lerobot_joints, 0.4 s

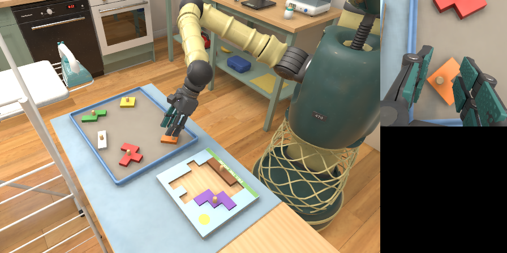R joints 140 61 47 119 82 74 79, 715 -376 85, 45 -20 -87, -42 -91 -1, 40. Torso joints 392. Base. Camera 1201 143 732, -56 -49 -67, -66 75 0
{"j1.pos": 140.4, "j2.pos": 60.5, "j3.pos": 47.0, "j4.pos": 119.2, "j5.pos": 81.8, "j6.pos": 74.5, "j7.pos": 78.9, "grip.pos": 35, "t1.pos": 392.4, "forward.pos": 0.0, "left.pos": 0.0, "turn_left.pos": 0.0}

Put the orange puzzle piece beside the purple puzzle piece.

{"j1.pos": 140.2, "j2.pos": 60.9, "j3.pos": 46.6, "j4.pos": 119.6, "j5.pos": 80.9, "j6.pos": 74.5, "j7.pos": 79.5, "grip.pos": 35, "t1.pos": 393.1, "forward.pos": -0.1, "left.pos": 0.0, "turn_left.pos": 0.0}
